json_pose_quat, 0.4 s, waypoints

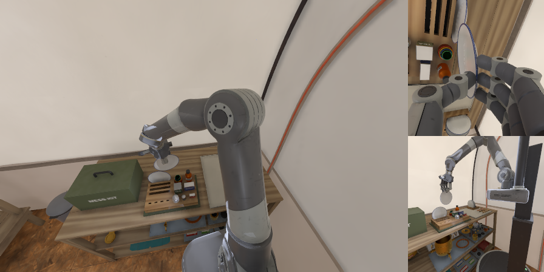R 613 215 346, 42 -3 -91, 90 11 41, 0, tips 0 -12 175, 30 8 177, 0 11 178, -30 8 177. Base. Camera 22 133 960, 74 -21 -64, -27 -96 0
{"arm": {"position": [0.613, 0.215, 0.346], "rotation": [0.168, 0.654, 0.726, 0.133], "gripper": 0.000, "thumb": [0.000, -0.012, 0.175], "index": [0.030, 0.008, 0.177], "middle": [0.000, 0.011, 0.178], "ring": [-0.030, 0.008, 0.177]}, "base": [0.000, 0.000, 0.000]}

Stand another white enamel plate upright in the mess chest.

{"arm": {"position": [0.603, 0.295, 0.298], "rotation": [0.175, 0.720, 0.659, 0.131], "thumb": [0.000, 0.004, 0.168], "index": [0.030, 0.001, 0.174], "middle": [0.000, -0.001, 0.172], "ring": [-0.030, 0.001, 0.174]}, "base": [0.000, 0.000, 0.002]}
